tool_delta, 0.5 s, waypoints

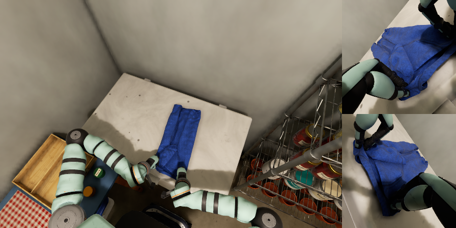R -26 920 149, 0 100 2, 8 -2 100, 0, tips 12 34 106, 19 43 106, 3 44 106. L -152 920 207, 1 100 2, -48 2 -88, 0, tips 13 -30 106, 18 -42 106, 4 -44 106. Base. Camera 966, -7 88 48, 100 8 0

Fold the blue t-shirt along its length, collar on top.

R500503502500500500501t503524490i497486494m501493496 L500497501500500500499t502474490i497516493m500507496 B500500500
